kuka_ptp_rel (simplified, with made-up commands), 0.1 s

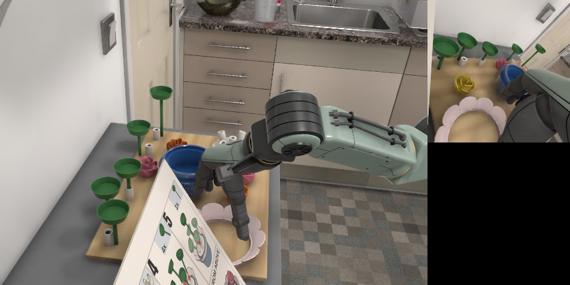R joints -44 15 99 -39 -105 69, 528 262 99, 0 0 -100, 77 -63 0, 115, tips 19 -13 148, 27 125 149, 5 126 150, -16 126 145. Torso joints 788. Camera 359 838 603, 27 -81 -52, -94 -34 5

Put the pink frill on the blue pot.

PTP_REL {A1 -0.08, A2 -0.02, A3 -0.01, A4 -0.02, A5 -0.02, A6 0.08}
